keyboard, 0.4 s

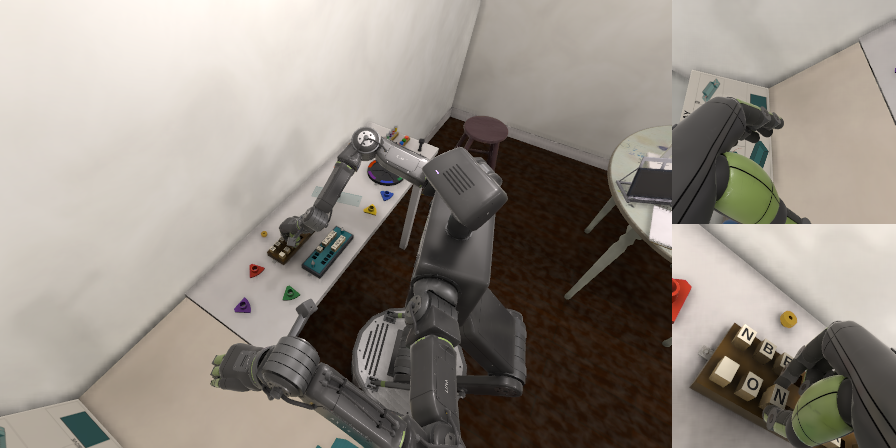R -164 1039 776, -3 100 2, -82 -3 57, 6, tips 15 31 124, 16 60 125, 6 44 72, -10 41 64, -22 39 57. L -157 708 215, 0 100 0, 94 0 -33, 96, tips 15 12 123, 21 -106 124, 4 -106 125, -13 -107 122, -28 -104 102. Base. Camera 1087, 0 77 64, 100 0 0

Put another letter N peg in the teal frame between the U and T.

R> d6 r32 x6 thumb 0 2 -1 index 0 -1 0 middle 0 0 -4 ring 0 0 -4 little 0 1 -2
